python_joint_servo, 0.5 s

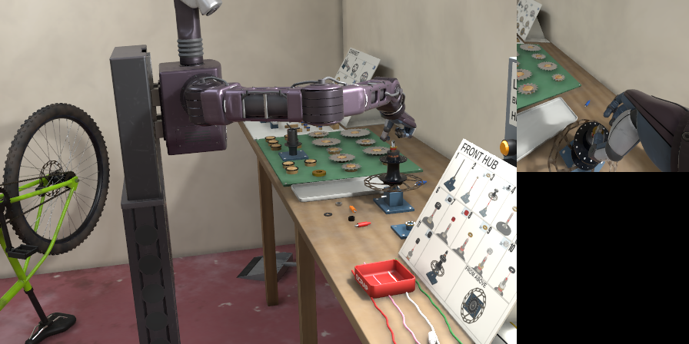R joints 95 45 -97 93 94 -44 32, 566 -84 189, -14 34 -93, 92 38 0, 17, tips 14 18 91, 14 60 91, 5 36 62, -8 34 56, -17 33 50. Torso joints 662. Base. Camera -22 -1746 673, 12 94 -30, 99 -15 -6
arm.servo_j([1.653, 0.790, -1.701, 1.622, 1.645, -0.768, 0.553])
arm.gripper.move(0.017)
arm.move_thumb(0.014, 0.018, 0.091)
arm.move_index(0.014, 0.060, 0.091)
arm.move_middle(0.005, 0.036, 0.062)
arm.move_ring(-0.008, 0.034, 0.056)
arm.move_little(-0.017, 0.033, 0.050)
torso.move(0.662)
base.move(0.000, 0.000, 0.000)

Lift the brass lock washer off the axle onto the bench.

arm.servo_j([1.631, 0.786, -1.748, 1.617, 1.624, -0.704, 0.556])
arm.gripper.move(0.018)
arm.move_little(-0.018, 0.033, 0.049)
